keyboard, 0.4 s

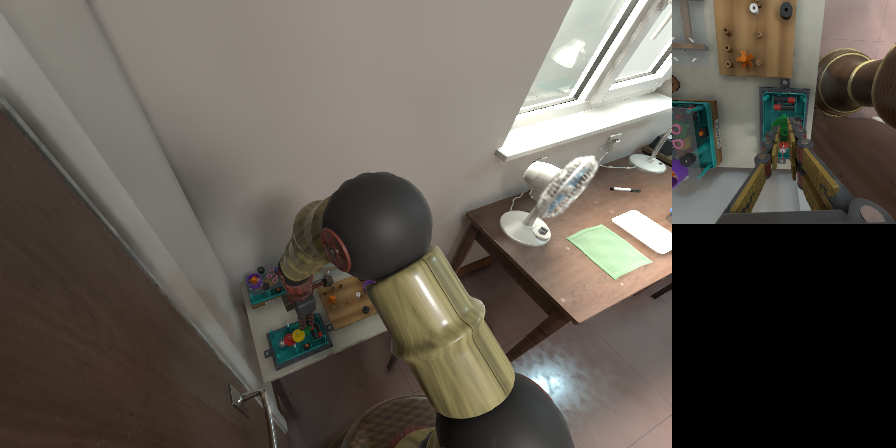R -91 848 379, 0 100 -1, 47 -1 -88, 11. Camera 977, 0 74 67, 100 0 0

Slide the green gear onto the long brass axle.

> f18 w1 x10
